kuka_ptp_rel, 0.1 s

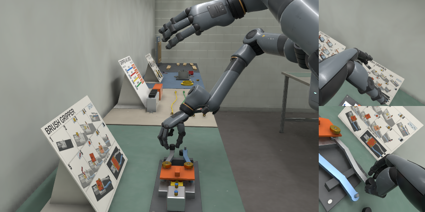R joints 64 88 -106 110 21 -14 78, 551 -316 66, 4 4 -100, 96 28 5, 27, tips 17 25 123, 25 69 125, 6 69 125, -13 40 66. L joints 77 57 -34 119 -127 88 -54, 540 2 500, 49 -68 -55, -80 -60 4, 96, tips 17 13 122, 29 -106 123, 6 -107 125, -18 -107 121. Torso joints 685. Base. Camera 599 853 505, 0 -97 -23, -100 0 0

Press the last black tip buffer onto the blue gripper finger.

R: PTP_REL {A1 1.07, A2 0.43, A3 -0.72, A4 0.57, A5 0.93, A6 -0.13, A7 -0.66}
R: GRIP(26.7)
